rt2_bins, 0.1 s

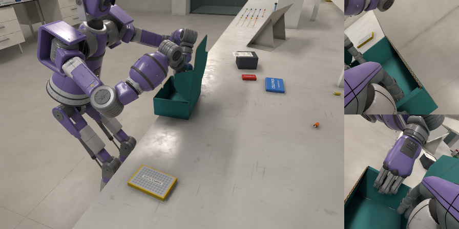R 500 -1 1005, 1 6 -100, 18 98 6, 40, tips 15 19 125, 21 74 125, 4 75 125, -13 75 122. L 448 117 959, 1 5 -100, 0 100 5, 13, tips 16 -35 124, 20 -62 124, 4 -62 123, -13 -61 121. Base. Camera 807 -912 1479, -31 78 -55, 94 35 -2

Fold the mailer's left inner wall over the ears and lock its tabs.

0 131 143 131 128 128 128 149 128 128 128 128 128 128 128 128 128 128 128 128 128 128 128 128 128 128 253 128 128 128 128 128 128 128 128 128 128 128 128 128 128 128
